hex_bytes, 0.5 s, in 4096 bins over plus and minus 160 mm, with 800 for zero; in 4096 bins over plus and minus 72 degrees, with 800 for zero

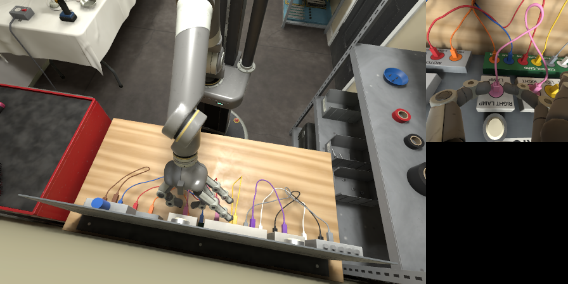R -56 642 117, -2 88 -47, 99 -4 -12, 22, tips 0 -23 158, 30 124 157, 0 22 160, -30 125 156. Base. Camera 1666, 3 89 46, 100 -3 0

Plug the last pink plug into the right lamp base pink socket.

8A3A0635F8087FE86FBD48007E680180080080080081A800800800800800800800
